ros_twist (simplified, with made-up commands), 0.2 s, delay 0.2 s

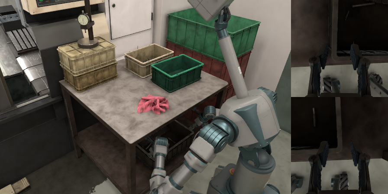R 504 -180 408, 47 -1 -88, 0 -100 0, 44. L 515 205 403, 46 -19 -87, 0 -98 22, 44. Base. Camera -210 932 1526, 61 -55 -56, -66 -75 1

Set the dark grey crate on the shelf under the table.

right_twist: {linear: {x: -0.105, y: 0.001, z: 0.015}, angular: {x: 0.00, y: 0.00, z: 0.00}}
right_gripper: {position: 0.044}
left_twist: {linear: {x: -0.137, y: -0.002, z: 0.018}, angular: {x: -0.20, y: 0.02, z: 0.01}}
left_gripper: {position: 0.044}
cmd_vel: {linear: {x: 0.000, y: 0.000}, angular: {z: 0.00}}
